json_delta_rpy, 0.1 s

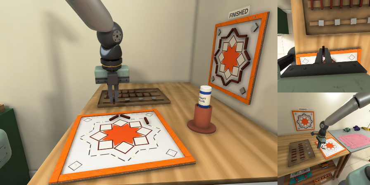R 427 321 836, -2 20 -98, 99 12 0, 7. Base. Camera 492 -230 1024, 5 96 -29, 100 -5 -1

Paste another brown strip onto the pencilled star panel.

{"arm": {"position": {"x": -10.2, "y": -21.0, "z": -1.9}, "rotation": {"roll": 0.0, "pitch": 0.2, "yaw": 0.1}}}
